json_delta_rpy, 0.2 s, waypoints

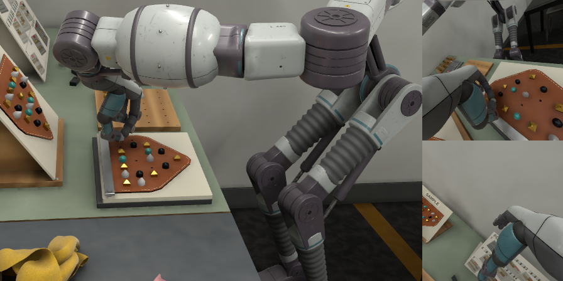R 773 -186 1200, 0 0 -100, 100 0 0, 119, tips 21 -14 152, 30 130 154, 6 130 155. L 709 255 822, 4 3 -100, 74 67 5, 0, tips 24 -43 134, 28 -70 136, 9 -56 79. Camera 1036 1355 1357, -40 -81 -42, -91 41 8

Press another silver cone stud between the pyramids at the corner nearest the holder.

{"right": {"position": {"x": -0.1, "y": 0.0, "z": -0.1}}, "left": {"position": {"x": -0.1, "y": 0.0, "z": -8.0}, "thumb": {"thumb_x": 1.6, "thumb_y": -8.0, "thumb_z": -3.3}, "index": {"index_x": 1.1, "index_y": 7.8, "index_z": -4.1}, "middle": {"middle_x": 0.0, "middle_y": 0.8, "middle_z": 0.5}}}
